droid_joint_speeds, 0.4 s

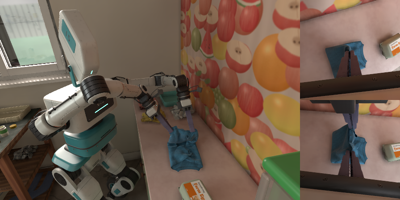R joints 124 -11 -111 94 -94 65 86, 462 138 157, 58 9 -81, 35 -93 14, 4. L joints 86 44 -72 95 82 -85 -108, 567 181 157, 31 -20 -93, 34 -89 31, 4. Torso joints 219. Base. Camera 738 -585 701, -42 80 -43, 90 44 -8

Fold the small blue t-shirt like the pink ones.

[0.00, 0.00, 0.00, 0.00, 0.00, 0.00, 0.00, 1.00, 0.00, 0.00, 0.00, 0.00, 0.00, 0.00, 0.00, 0.95, 0.000, 0.000, 0.000, -0.012]
